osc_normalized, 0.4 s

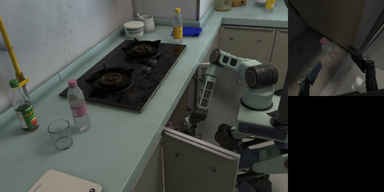R 455 -202 302, 48 -39 -79, -63 -77 0, 104. Camera 57 1193 1512, 37 -76 -54, -92 -39 -7

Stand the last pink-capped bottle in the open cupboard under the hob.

[-0.357, 0.009, 0.441, -0.014, -0.008, -0.446, -0.51]
